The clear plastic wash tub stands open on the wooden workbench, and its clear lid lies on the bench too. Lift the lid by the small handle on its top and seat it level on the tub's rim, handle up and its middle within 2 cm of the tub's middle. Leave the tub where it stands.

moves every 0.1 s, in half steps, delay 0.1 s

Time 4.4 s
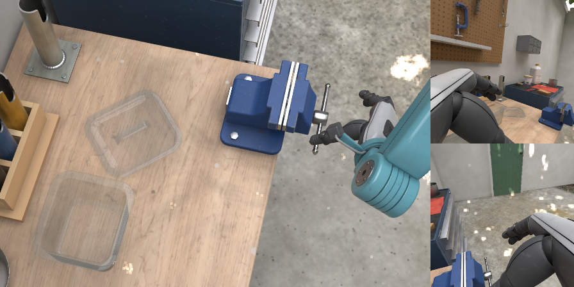C566 R544759374453575546574506566096t515488623i521606624m504606625e593688374 L491770258540553575568537437096t515512623i521394624m504394625e539791171

hold
Rm500498500
Ri498500500m500481499
Ri496500500m500456485
Ri495500500m501444462
Rm502457456
Ri498500500m502480467
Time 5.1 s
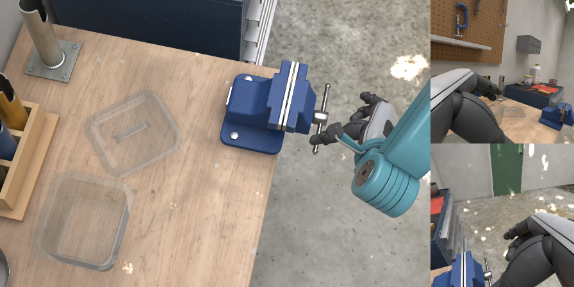C566 R544759374453575546574506566074t515488623i517605624m505549593e593688374 L491770258540553575568537437096t515512623i521394624m504394625e539791171

Rm501495486
Rm501498493
Ri499499500m500500495
R499504511493496501500t500506501i499494501e524506509
R501514527483490503500t500511501i500489501e563518522
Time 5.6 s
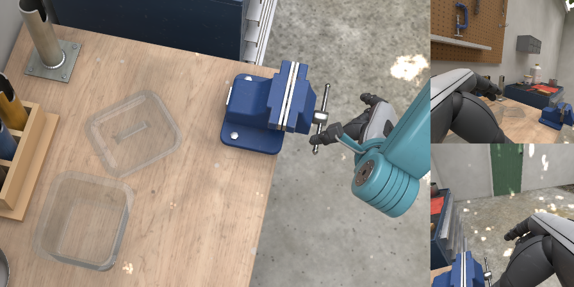C566 R544759375452576544574508567069t515489623i515603624m506543575e595688375 L491770258540553575568537437096t515512623i521394624m504394625e539791171

R500520538478484505500t500512501i500486501e585540535
R498524539475478506500t500513500i500487500e592566540
R493524539475476506500t500513500i500487500e593582538
R487530538476474504500t500513500i500488500e582596533
R469544539477462503500t500514500i500487500e560574518
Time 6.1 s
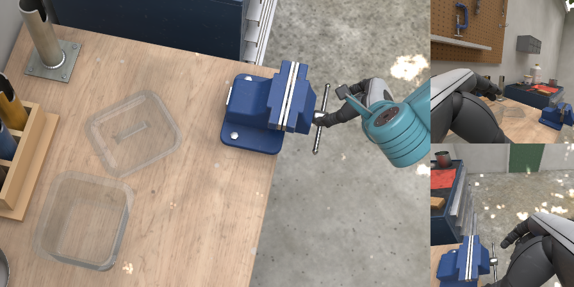C566 R543766384443580515559527576039t515509624i515582625m506544574e619707384 L491770258540553575568537437096t515512623i521394624m504394625e539791171

R450558541477452503500t500512500i500488500
R433562535487446500500t500510500i500495500
R420560527496444498500t500507500i500496500
R417556519503450497500t500505499i500492499m500500499
R420552516510458498500t500499500i500498500m500500501e456676511
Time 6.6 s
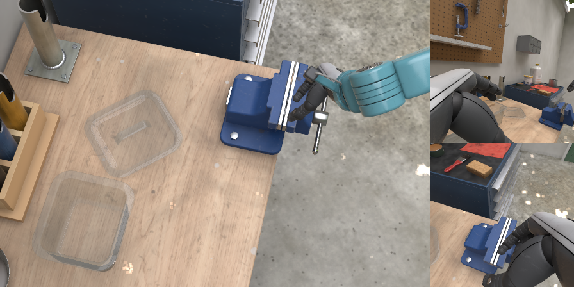C566 R524781390445581479518536592019t515523624i515571625m506543574e618728389 L491770258540553575568537437096t515512623i521394624m504394625e539791171

R418552515512462497500t500504499i500495499m500501500e438668491
R406548512517462497500t500500501i500502500m500500501e421630480
R402548512519462498500
R401548514521464497500
R403548520521466497500
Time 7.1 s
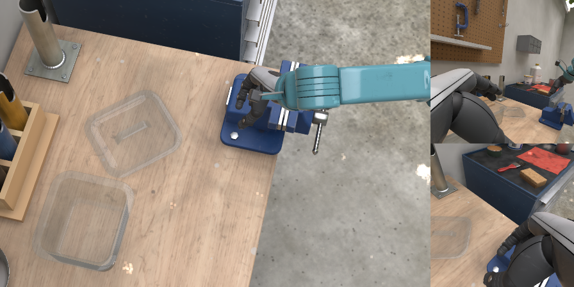C566 R500795394458587473485522596018t515524625i516570625m506543575e597760384 L491770258540553575568537437096t515512623i521394624m504394625e539791171

R403546524521468497500
R404546527521472497500
R405546529521472497500
R414540529521476497500
R428534527517480497500
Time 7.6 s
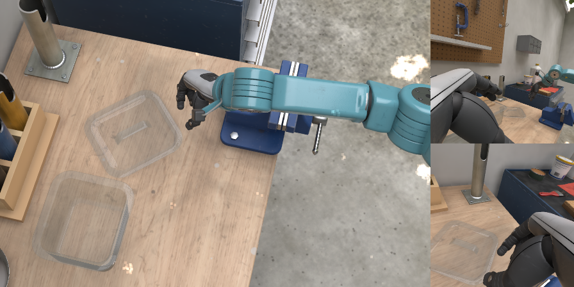C566 R475807400469593479458506591018t515524625i516570625m506543575e573764374 L491770258540553575568537437096t515512623i521394624m504394625e539791171

R445526523514486498500
R460520519509490500500
R479512512506496501500
hold
hold
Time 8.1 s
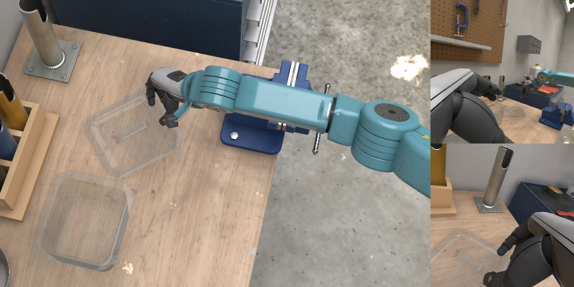C566 R466811404472595484450500587018t515524625i516570625m506543575e561762367 L491770258540553575568537437096t515512623i521394624m504394625e539791171

R503502503
hold
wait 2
L500498500
Re499510502 Le494506499
R500498500e502516505 Le489512499
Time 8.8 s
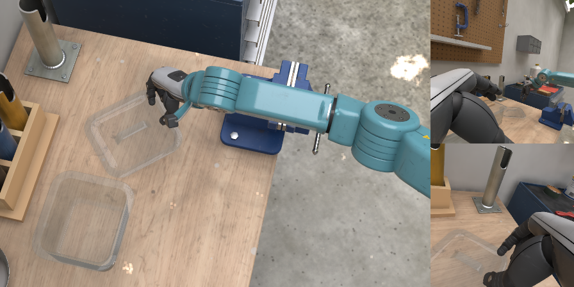C566 R466811404471595484451500587018t515523625i516570625m506543575e562762368 L491770258540553575568537437096t515512623i521394624m504394625e538792171

Re503518508 Le487516499
Re502518510 L500498500e486516498
Re503522512 Le483520499
Re502524514 Le480522500
Re502526514 Le478524499
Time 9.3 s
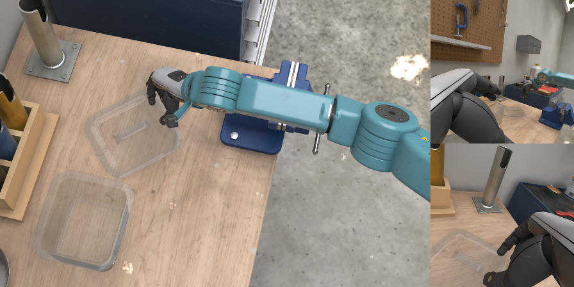C566 R466811404471595484451499587018t515524625i516570625m506543575e563768370 L492770258540553575568537437096t515512623i521394624m504394625e534797170

Re500528513 L500498500e474524499
Re500530513 Le474526499
R500498500e499530513 Le473526501
Re499528513 Le473524501
Re499526513 L500498500e471524500
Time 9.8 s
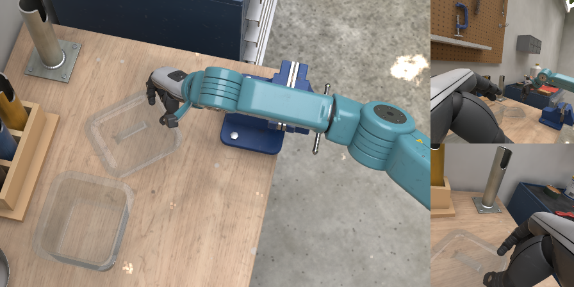C566 R466811404471595484451499587018t515523625i516570625m506543575e563776374 L491770258540553575568537437096t515512623i521394624m504394625e528803170

Re496528514 Le471524502
Re494530513 Le471524502
Re495528511 Le471522502
Re495526511 Le471520502
Re493528510 L500500500e470520504
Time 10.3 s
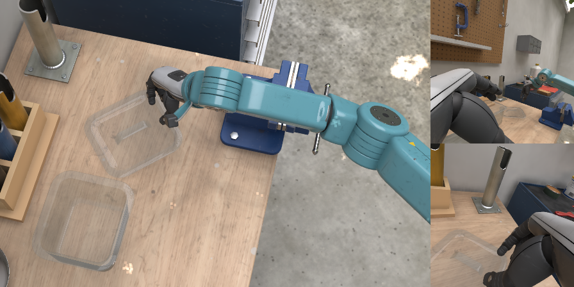C566 R466811404471595484451500587018t515524625i516570625m506543575e562784377 L491770258540553575568537437096t515512623i521394624m504394625e520809171

Re493528510 Le470522504
Re491528509 Le470520504
R500500500e491526509 Le470518504
Re491526509 L500500500e469518506
Re490524508 L500502500e472516505
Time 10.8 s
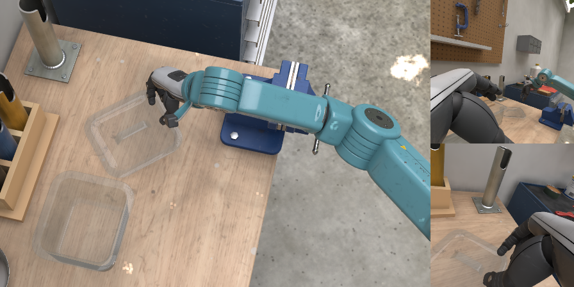C566 R466811404471595484451500587018t515523625i516570625m506543575e560791380 L491770258540553575569537437096t515512623i521394624m504394625e512814172

R500502500e491518505 Le479512503
Re494512504 Le486508502
R500502500
Re497506501 Le493506501
hold
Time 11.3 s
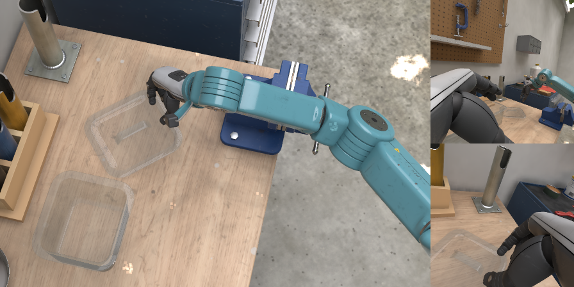C566 R466811404471594484451500587018t515524625i516570625m506543575e559795381 L491770258540553575568537437096t515512623i521394624m504394625e508816173

hold
hold
hold
hold
R484518501
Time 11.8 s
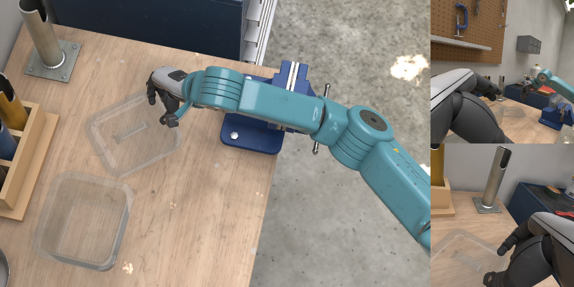C566 R466811404471595484451500587018t515524625i516570625m506543575e559795381 L491770258540553575568537437096t515512623i521394624m504394625e507816173

R467534505
R452552504
R447564505500500500500
R454568503500500500500
R466568502500500500500
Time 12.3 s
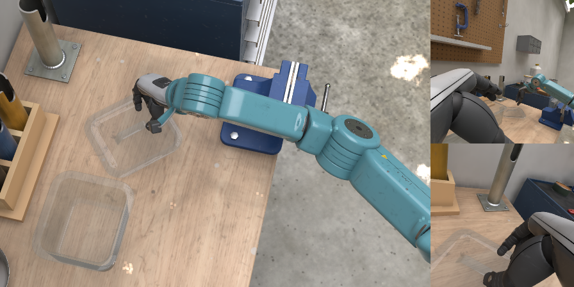C566 R456823405472595484451501587018t515524625i516570625m506543575e550797375 L491770258540553575569537437096t515512623i521394624m504394625e507816173

R480560500
R489546499
R494530499
R496518498
hold
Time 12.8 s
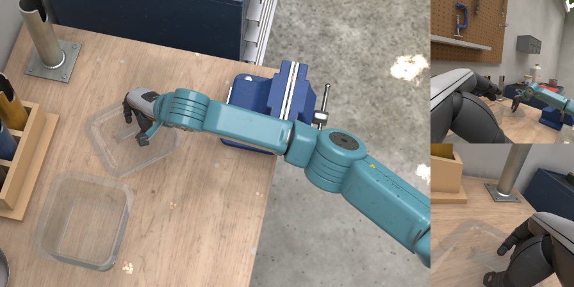C566 R452835405472595484451500587018t515524625i516570625m506543575e547799372 L491770258540553575568537437096t515512623i521394624m504394625e507816173

hold
Rt500499499 L499502502
hold
Rt500504500i500499501
Ri500497500
Ri500496500
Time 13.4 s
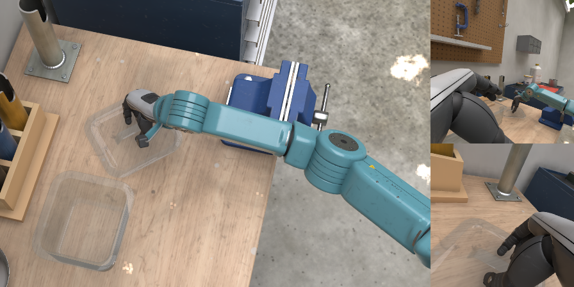C566 R452835405472595484451500587017t515524624i516570625m506543575e547799372 L491770258540553575568537437096t515512623i521394624m504394625e508816173

R500504500t500505500i500495500
Rt499506500i499496500
Ri499496500
Rt499506500i500495500
Rt499506499i500495500
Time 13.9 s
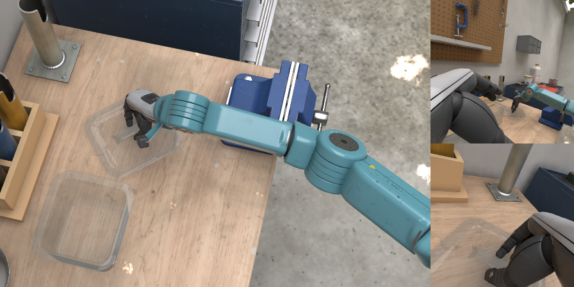C566 R452835405472595484451500587009t516530625i515564625m506543575e547799372 L492770258540553575568537437096t515512623i521394624m504394625e508816173

Rt499507499i500499500
Rt499504499
Rt500505498i501494498m500500499
Rt500508497i502490497m500500497
Rt500511496i502487496
Rm500500497
Rt500511497m500500497
Rm500500497
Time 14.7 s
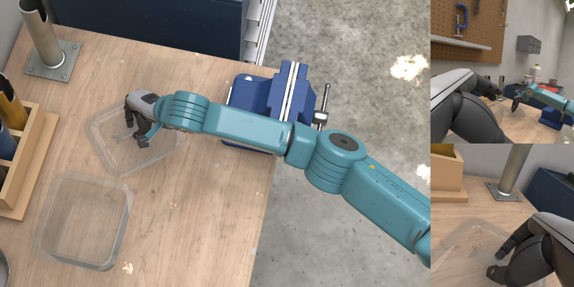C566 R452835405472595484451500587004t516533624i515561625m506544570e547800372 L491770258540553575568537437096t515512623i521394624m504394625e508816173

Rm500500497
R500500500
R500490500m500500497
R500472500500498500500t500509498i501491498m500500497
R500442500500492500500t501506499i501494499m500500497
R500416500500486500500t501505499i501495499m500501498
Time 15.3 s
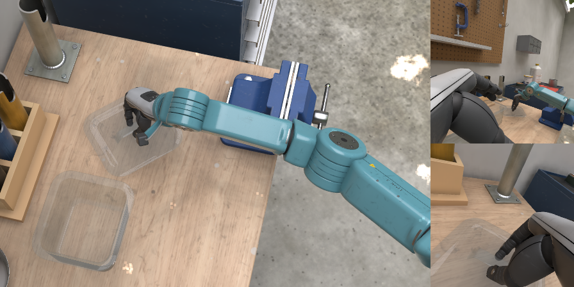C566 R452829405473595483449501586005t515533625i515561626m506544566e547797373 L491770258540553575568537437096t515512623i521394624m504394625e507816173

R497400497500478500500t501507498i501494498
R494394489500470500500t501508498i501492498e482448496
R487398470500468500500t501509497i501491497m500500499
R481410450500468500500t501510497i501490497
R472434426500466500500t501511497i502489497m500500499
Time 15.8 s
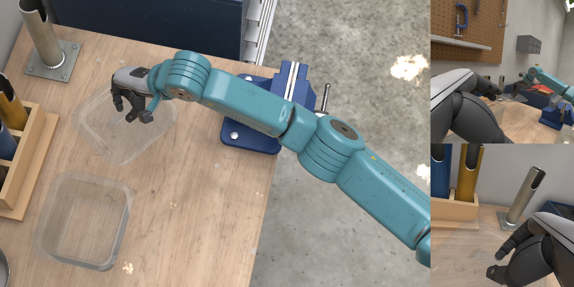C566 R450805400477595477431500572005t516533624i515561626m506545564e544786372 L491770258540553575569537437096t515512623i521394624m504394625e507817173

R467460408500466500500m500500499
R465484398500468500500
R462494395500468500500m500500499
R462504395500468500500
R463508397500468500500
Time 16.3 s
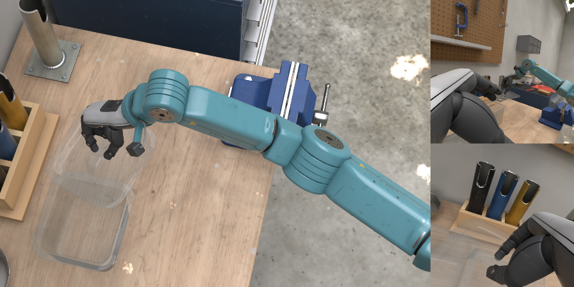C566 R440798372486595471411500545005t516533625i516561626m507545563e535780363 L491770258540553575568537437096t515512623i521394624m504394625e507816173

R468510406497470501500
R471510419497474501500
R478510437500480500500
R483508455500486500500
R491506476500492500500
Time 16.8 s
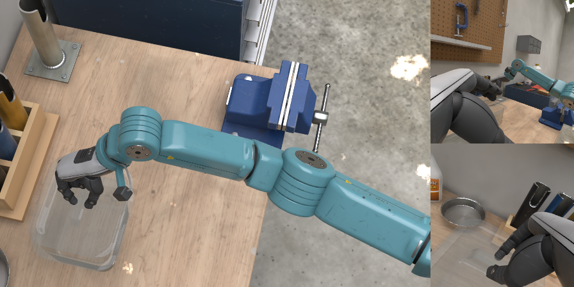C566 R433801352493595468403501525005t516533625i516561626m507545563e528778353 L491770258540553575568537437096t515512623i521394624m504394625e507816173

hold
hold
hold
R502510501500502500500t502511497i501489496e502516501
R502520501498504499500
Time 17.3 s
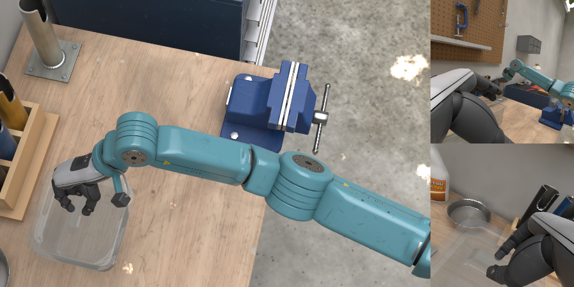C566 R433802351493595468403501524005t516533625i516561626m507545563e528779352 L491770258540553575569537437096t515512623i521394624m504394625e507816173

R502530501498504499500 L500500500
R500532500500504500500
R500532500
R500522500
R502514501
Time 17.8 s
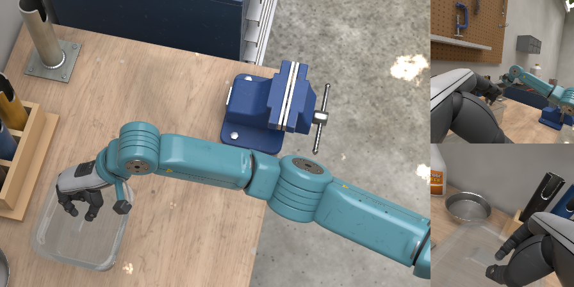C566 R433810351492594468404501526005t517533625i515561625m507545563e529785354 L491770258540553575569537437096t515512623i521394624m504394625e508816173

R500508500
hold
R500506500
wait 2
R502502501
R502500501
